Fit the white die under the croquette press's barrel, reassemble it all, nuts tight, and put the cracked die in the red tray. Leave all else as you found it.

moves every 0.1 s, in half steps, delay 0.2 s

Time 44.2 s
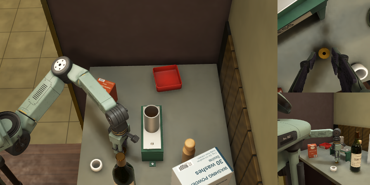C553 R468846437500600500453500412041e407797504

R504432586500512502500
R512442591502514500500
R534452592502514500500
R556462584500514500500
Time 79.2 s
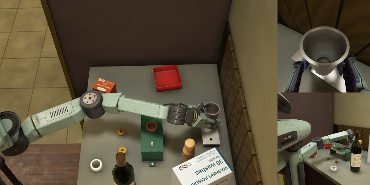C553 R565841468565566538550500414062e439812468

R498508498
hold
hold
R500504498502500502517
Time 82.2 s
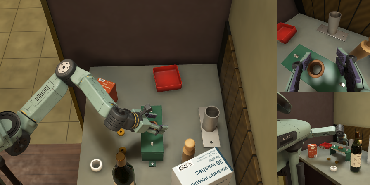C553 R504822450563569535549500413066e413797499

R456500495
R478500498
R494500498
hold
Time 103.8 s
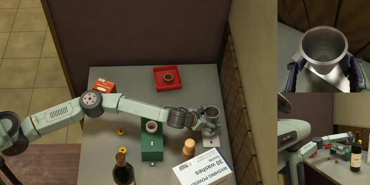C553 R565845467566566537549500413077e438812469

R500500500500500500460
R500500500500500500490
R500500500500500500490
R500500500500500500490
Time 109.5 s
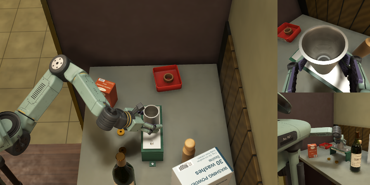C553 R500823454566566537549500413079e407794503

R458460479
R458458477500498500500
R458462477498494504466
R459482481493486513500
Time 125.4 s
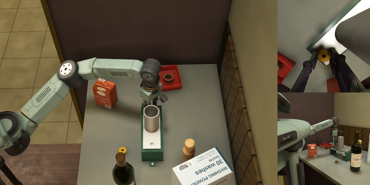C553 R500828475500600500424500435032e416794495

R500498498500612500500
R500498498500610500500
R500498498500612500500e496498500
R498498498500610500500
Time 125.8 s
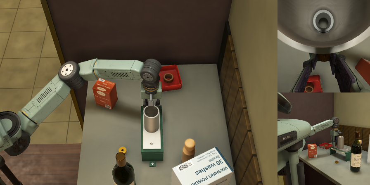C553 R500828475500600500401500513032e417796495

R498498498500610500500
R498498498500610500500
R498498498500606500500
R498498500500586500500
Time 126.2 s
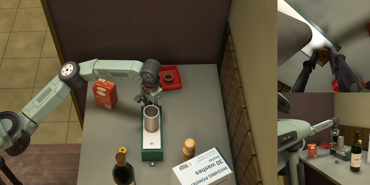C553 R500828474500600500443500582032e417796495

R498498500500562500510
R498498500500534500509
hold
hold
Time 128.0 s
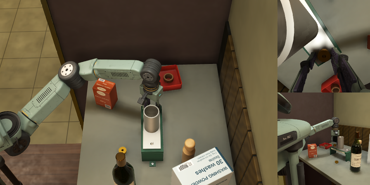C553 R500827474500600500412500548041e417795495

R500500500500388498500
R498500502500388498500
R498500502500388500500
R500498500500390500500
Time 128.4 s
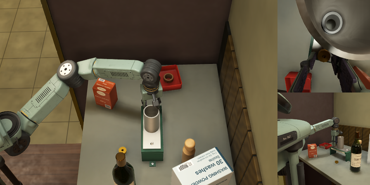C553 R500827474500600500405500468041e416793494

R500500498500392500500
R500500500500388500500
R500500500500388498500
R500500500500390498500
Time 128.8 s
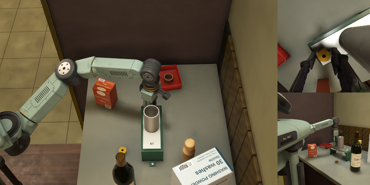C553 R500827475500600500460500408041e415790494

R498500500500388500500e491478493
R500498500500388500500
R500498498500388500500
R500500498500388500500e500498500
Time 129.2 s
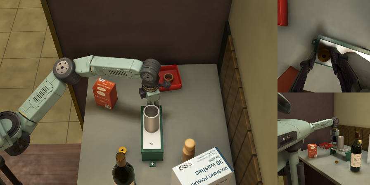C553 R500828475500600500540500409041e414786493

R500502500500390500500
R500502500500390500500e500500500
R498498500500390500500e500508504
R500500500500390500500
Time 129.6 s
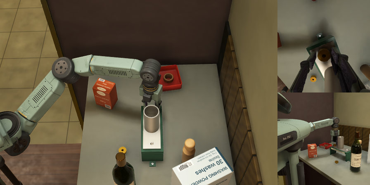C553 R500828475500600500595500469041e413784492

R500500500500388500500
R500498498500394500500
R500500498500412500500
R502500500500442500460
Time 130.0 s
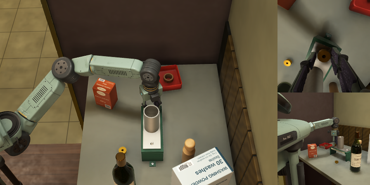C553 R500827475500600500587500549041e413784492

R500500500500490500500
R500500500500536500500
R500500500500574500500
R498500498500598500500
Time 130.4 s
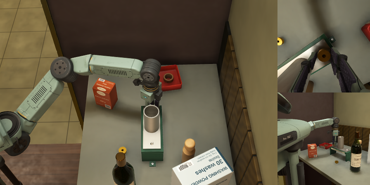C553 R500827474500600500560500580035e412782491

R498500500500610500500
R498500500500614500500
R498500500500614500500
R498500500500610502500
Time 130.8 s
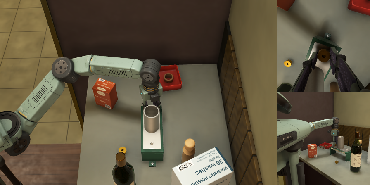C553 R500827475500600501596500528033e413784492

R498500500500612502500
R498500500500614502500
R500500500500614502500
R500500500500614502500
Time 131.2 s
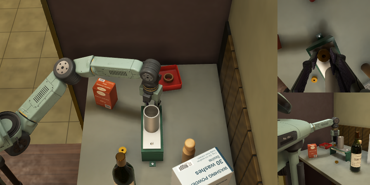C553 R500827475500600501585500448032e414788494

R500500500500610500500
R500500500500610500500
R500500500500610500500
R500500500500610500500
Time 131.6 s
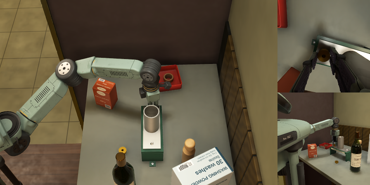C553 R500827475500600500517500402032e415791494

R500500500500612500500
R500500500500612502500
R500500500500612502500
R500500500500610500500
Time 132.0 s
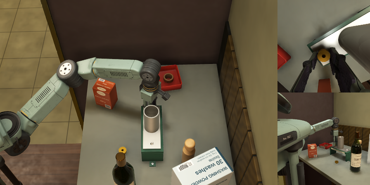C553 R500827475500600500439500420032e416793495

R500500500500612500500
R500500500500610500500
R500498500500612502500
R500498500500612502500e500494496
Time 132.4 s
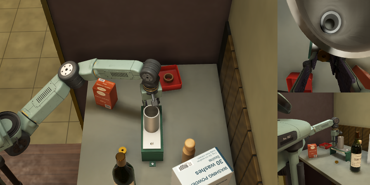C553 R500828474500600500400500491032e417795495

R500498498500610500500
R500498498500612500500
R500498498500614500500
R500498498500608500500
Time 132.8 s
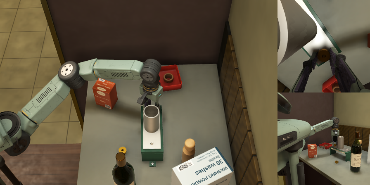C553 R500828474500600500426500567032e417796495

R500498498500588500500
R500498498500564500510
R500498498500534500508
hold
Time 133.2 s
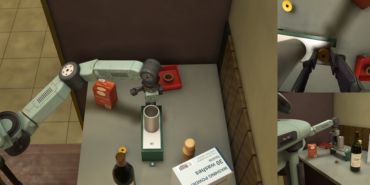C553 R500828474500600500493500600032e417797495

hold
hold
hold
R500500500500478500500
R500500500500452500500
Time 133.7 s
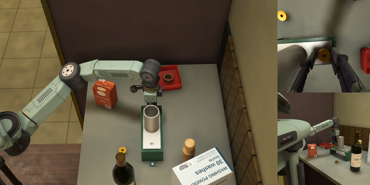C553 R500827474500600500508500600040e418797495

R500500502500426500500
R500500502500406500500
R500500500500396500500
R500500500500396500500
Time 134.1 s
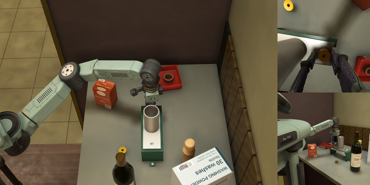C553 R500827474500600500476500597040e417797495

R500500502500396500500
R500500502500394500500
R500500500500394500500
R500500500500392500500
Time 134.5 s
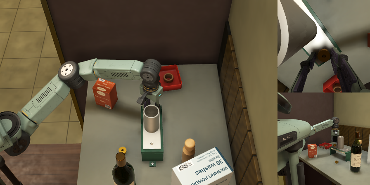C553 R500827474500600500415500552040e417795495

R500500500500394498500
R500500502500394498500
R500500500500396500500
R500500500500394500500
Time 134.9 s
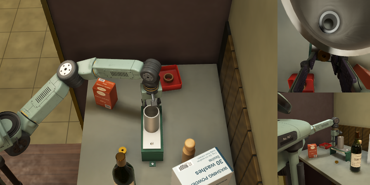C553 R500827474500600500403500475040e416793494

R500500500500394500500
R498500502500396500500
R500498500500394500500
R500500498500394500500
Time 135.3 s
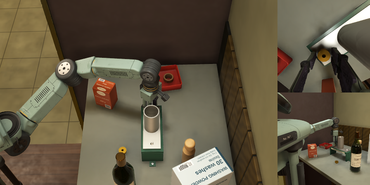C553 R500828475500600500449500414040e415790494

R500500500500396500500
R498500500500398500500
R498498500500416500500
R500500500500444500460
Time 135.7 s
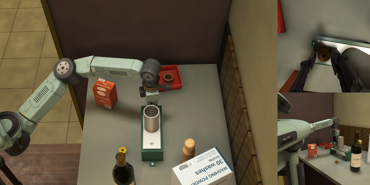C553 R500828475500600500525500403040e414787493

R500500500500490500500
R500500500500534500500
R500500500500570500500
R500500500500592500500
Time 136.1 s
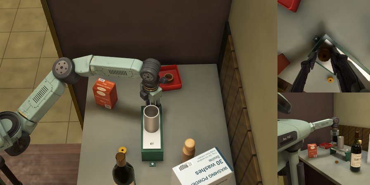C553 R500827475500600500561500421036e413786493

R500500500500602500500
R502500500500602500500
R502500500500604500500
R500500500500604500500
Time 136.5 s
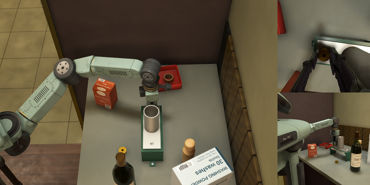C553 R500827475500600500503500400032e414788494

R500500500500602500500
R500500500500604500500
R500500498500604500500
R500500498500604500500
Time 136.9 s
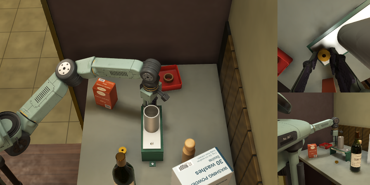C553 R500827475500600500433500426032e415791494

R498500500500604502500
R498500502500606502500
R500500504500604500500
R500500504500604500500
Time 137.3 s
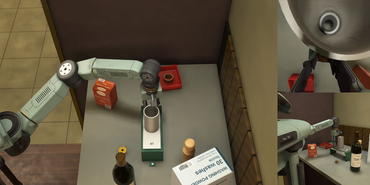C553 R500827474500600500400500494031e416793495

R500500500500586500500
R498500500502564500500
R500500502500534500500
R502500502500512500500
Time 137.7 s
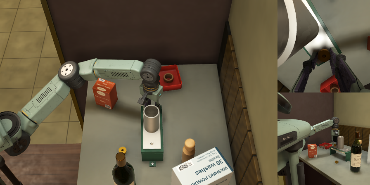C553 R500827474500600500420500560032e417795495

hold
hold
R502500502500530500500
R502500502500554500500
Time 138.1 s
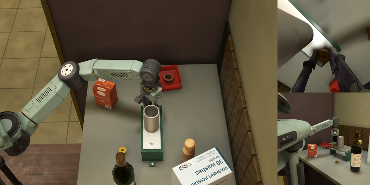C553 R500827474500600500430500572031e417796495

R504500502502540498500
hold
hold
R500500500500504500510
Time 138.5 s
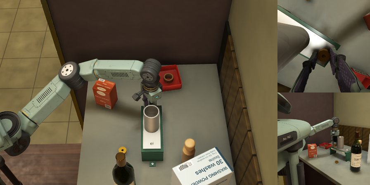C553 R500827474500600500448500586033e417796495

R500500500500504500508
hold
hold
hold
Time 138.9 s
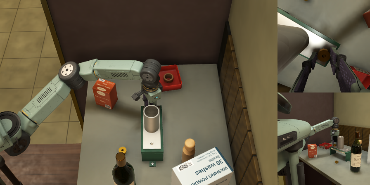C553 R500827474500600501451500587038e417796495

hold
R500486500
R498472500498498500505
R492468501498492500500
R480474501500484500500
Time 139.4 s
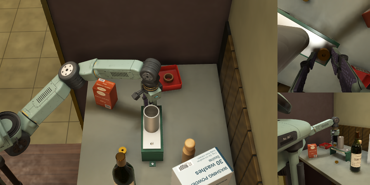C553 R500825474500600500451500587041e417795495

R454484503500476500500
R430494507500468500500
R418498510500462500500
R414502508500460502500
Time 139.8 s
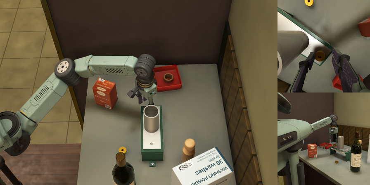C553 R493821475500600500439500579046e413793497

R420506502498462502500
R427510495498462502500
R443514484498462502500
R456520473500460502500
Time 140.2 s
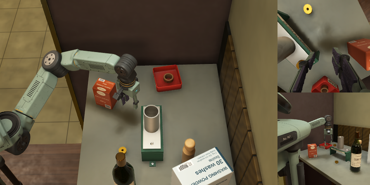C553 R475821476501600500419500559046e399792508

R467524462500460502500
R475526456498462500500
R482528449498462500500
R490530447500460502500
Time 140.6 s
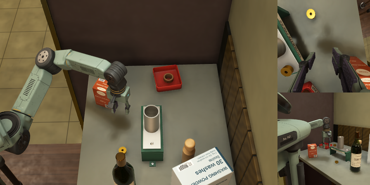C553 R466826469500600501405500532046e391791512

R498532440500462502500
R502534438498462500500
R506536435498462500500
R507536433500462500500e537502479
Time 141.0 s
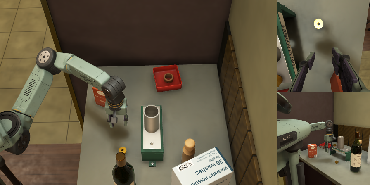C553 R464833457500600501400500504046e393789510

R509534435500464500500e545518481
R512532439500468498500e543516481
R511524453500476498500
R508518465498482500500
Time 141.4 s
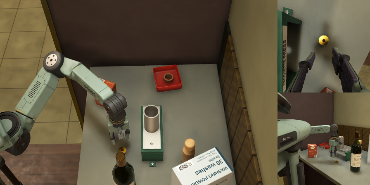C553 R466840443499600501403500476046e401790505

R505508484
R502502496
hold
hold
